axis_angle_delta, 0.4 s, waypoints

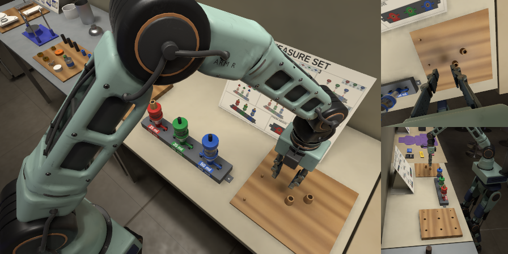R 453 -318 954, 0 0 -100, -13 -99 0, 38. Base. Camera 72 -305 1587, 48 39 -78, 56 -83 -6

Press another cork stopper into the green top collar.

position: -1.7 -4.0 -2.3; rotation: -0.91 -0.41 -0.04 0.4
